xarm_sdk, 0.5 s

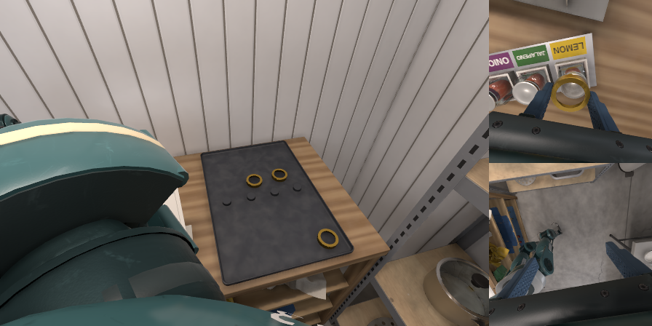R 112 -427 437, 0 0 -100, -34 -94 0, 110. L -60 763 129, 0 0 -100, -89 46 0, 56. Base. Head 50 42. Camera 83 64 633, 48 57 -67, 77 -64 0
right.set_servo_cartesian([112.4, -426.9, 437.4, 180.0, 0.1, -19.6])
right.set_gripper_position(850)
left.set_servo_cartesian([-59.9, 763.4, 129.2, -179.8, -0.1, -117.4])
left.set_gripper_position(434)
base.move(0.0, 0.0, 0.0)
head.move(50.0, 41.9)

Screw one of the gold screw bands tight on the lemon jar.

right.set_servo_cartesian([112.7, -426.9, 437.0, 180.0, 0.1, -19.6])
left.set_servo_cartesian([-65.0, 767.3, 122.3, -180.1, -0.1, -116.5])
left.set_gripper_position(355)
base.move(0.2, -0.1, 0.0)
head.move(49.9, 41.9)
